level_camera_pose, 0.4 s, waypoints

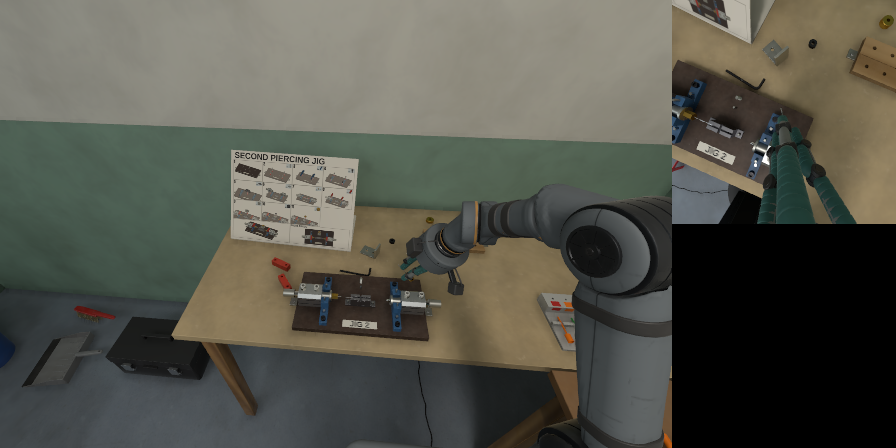R 193 614 509, -21 90 37, 50 -22 84, 19. Base. Camera 715, 0 66 75, 100 0 0
R548654377479590537550478584019 B500500500

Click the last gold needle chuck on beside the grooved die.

R536653370461590519496478597000
